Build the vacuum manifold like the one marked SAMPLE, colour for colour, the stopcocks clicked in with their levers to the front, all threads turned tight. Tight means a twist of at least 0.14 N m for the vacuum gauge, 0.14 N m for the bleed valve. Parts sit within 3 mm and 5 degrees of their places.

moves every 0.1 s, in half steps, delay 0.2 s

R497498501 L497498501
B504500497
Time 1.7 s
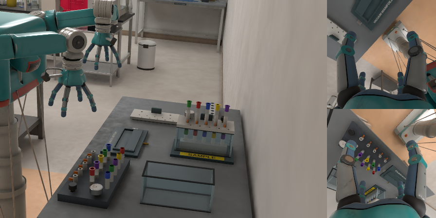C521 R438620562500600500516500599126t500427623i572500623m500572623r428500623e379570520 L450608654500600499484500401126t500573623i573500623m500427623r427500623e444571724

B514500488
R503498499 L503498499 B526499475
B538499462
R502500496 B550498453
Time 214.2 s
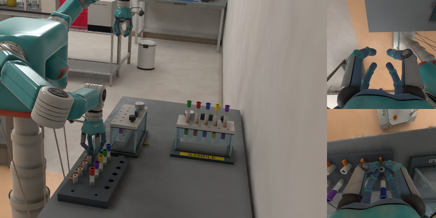C521 R453668580500600500586499551012t500488624i512500624m500514624r487500624e434603510 L462594745500600500559500419036t500525623i525500623m500475623r475500623e403564781

R498494499t500515491i478500485m500478486r521500486
R500474500i480500486m500479487r520500487
R501452503
R504426511i479500486
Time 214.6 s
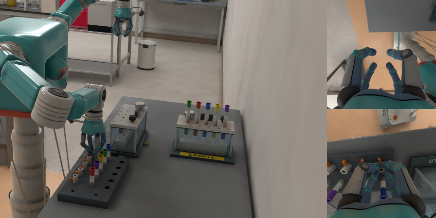C521 R453668580500600500586500551008t500490622i510500622m500511622r489500622e434603510 L462594745500600500559500419036t500525623i525500623m500475623r475500623e403564781

R507408523500502500500
R515404540
R522412558499504502500
R529424572499506502500
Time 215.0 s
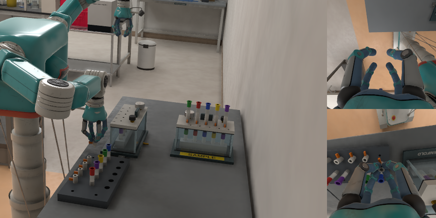C521 R454654582501600500586499550008t500490622i510500623m500512622r489500622e437595511 L462594745500600500559500419036t500525623i525500623m500475623r475500623e403564781

R533434583500506500500
R533446592
R535458597500504500500
R539468599500504500500
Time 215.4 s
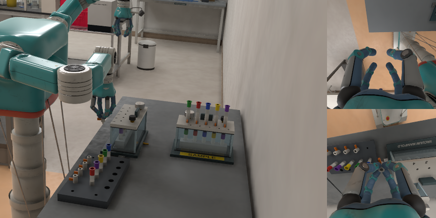C521 R460638596500600500588500547008t500490622i510500623m500512622r489500622e449588525 L462594745500600500559500419036t500525623i525500623m500475623r475500623e403564781

R541474600501504498500
R538476601501504498500
R538476601501506498500
R540482601
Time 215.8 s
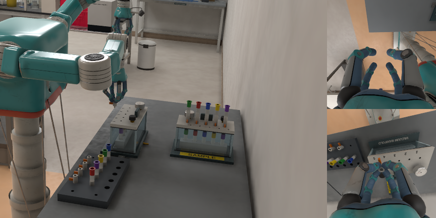C521 R468631618500600500589500545008t500490622i510500623m500512622r489500622e459585546 L462594745500600500559500419036t500525623i525500623m500475623r475500623e403564781

R537494598500504500500t500516490i476500484m500477485r523500485
R529526577t500518488i474500481m500474482r525500482
R519556550501502498500t500520486i472500478m500472479r528500479
R508556521
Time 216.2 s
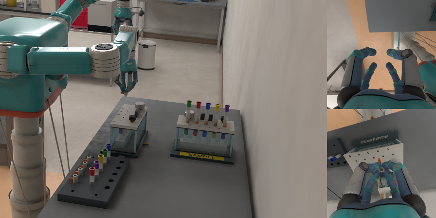C521 R476628639499600499591501542008t500490622i510500623m500512622r489500622e462582568 L462594745500600500559500419036t500525623i525500623m500475623r475500623e403564781

R502540505t500518489i475500482m500475483r525500483
R498520499t500514492i480500487m500480488r520500488
Rr520500487
hold
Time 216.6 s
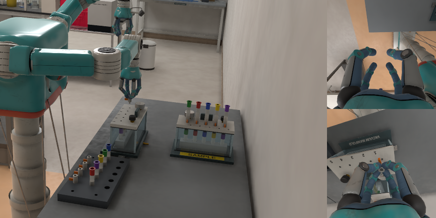C521 R479638646500600500591500541008t500490622i510500622m500511622r489500622e462588575 L462594745500600500559500419036t500525623i525500623m500475623r475500623e403564781

R500496500
hold
hold
hold
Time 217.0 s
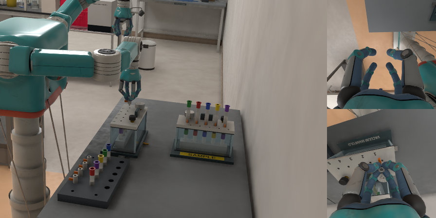C521 R479639646500600500591500541008t500490623i510500622m500512622r488500622e462588575 L462594745500600500559500419036t500525623i525500623m500475623r475500623e403564781

R497500501500504500500
R499504502500512500500
R501508503500514500500
R502508501
R500508500
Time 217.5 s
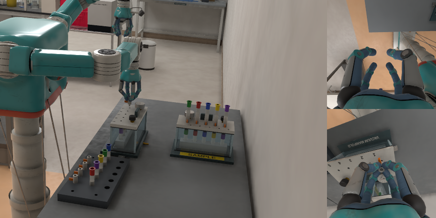C521 R479640646500600500593500536008t500490623i510500622m500512622r488500622e462589575 L462594745500600500559500419036t500525623i525500623m500475623r475500623e403564781

R498508499
R498510499
R498510499
R497510501
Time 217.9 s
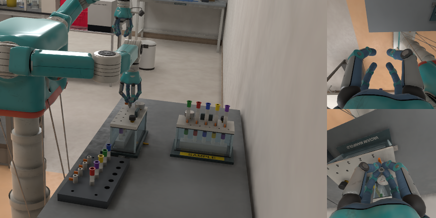C521 R479643646500600500594500534008t500490623i510500622m500512622r488500622e462590576 L462594745500600500559500419036t500525623i525500623m500475623r475500623e403564781

R497508501
R498510499t500516490i478500485m500478486r522500485
R498514499t500517489i476500483m500476484r525500483
R498518499t500519487i473500480m500473481r527500480
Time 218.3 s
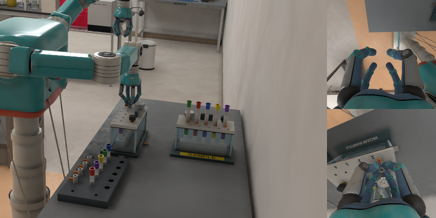C521 R479644646500600500594500534008t500490623i510500622m500512622r489500622e462591576 L462594745500600500559500419036t500525623i525500623m500475623r475500623e403564781

R498522499t500520486i472500479m500472480r528500479
R500526500i472500478m500472479
R497530501m500471479
R500498500500500500500
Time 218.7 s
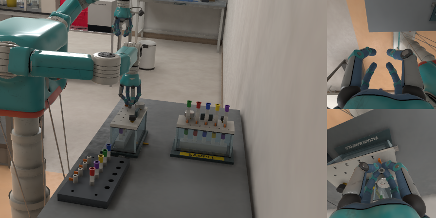C521 R479645646500600500594500534007t500491622i510500622m500512622r489500622e462591575 L462594745500600500559500419036t500525623i525500623m500475623r475500623e403564781

hold
hold
hold
hold
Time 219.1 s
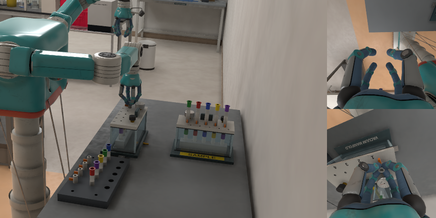C521 R479645646500600500594500534008t500490622i510500622m500511622r489500622e462591575 L462594745500600500559500419036t500525623i525500623m500475623r475500623e403564781

hold
R496496500
R496494500
hold
Rt500515491i479500486m500479487r520500487
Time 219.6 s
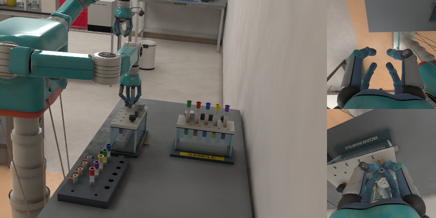C521 R479644646500600501594500534008t500490622i510500622m500511622r489500622e462591575 L462594745500600500559500419036t500525623i525500623m500475623r475500623e403564781

Ri480500487m500480488r520500488
hold
Rt500512494i484500491m500484491r516500491
Rt500504498i494500497m500494497r506500497
Rt500499500i501500500m500501500r499500500
Rt500498500i502500500m500502500r498500500
Rt500497499i503500499m500503499r497500499
Rt500497499i503500499m500503499r497500499
Rm500503500
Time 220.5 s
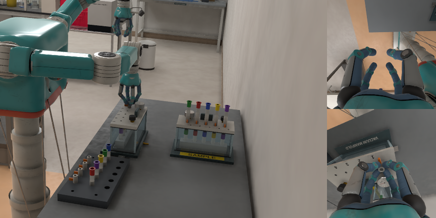C521 R479644646500600500594500534013t500488623i512500623m500514623r486500623e462591575 L462594745500600500559500419036t500525623i525500623m500475623r475500623e403564781

Rt500497501i504500501r498500501
R498494499t500497501r498500501
R498478499i503500501m500501501
R497458497
R492444483t500499500m500501500
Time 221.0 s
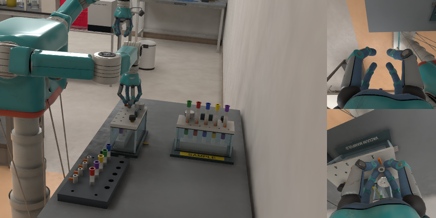C521 R479644646500600500594500534019t500484623i516500623m500517623r483500623e462591575 L462594745500600500559500419036t500525623i525500623m500475623r475500623e403564781

R485442465500496500500
R474468436499492502500
R467496413499490502500
R463516402499488502500
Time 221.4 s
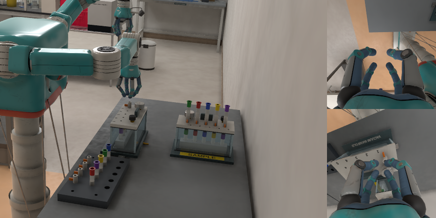C521 R477634643500600500594500535022t500482623i518500623m500518623r483500623e462585571 L462594745500600500559500419036t500525623i525500623m500475623r475500623e403564781

R463524402500486500500
R462526404500486500500
R462526404499488502500
R462526404499488502500
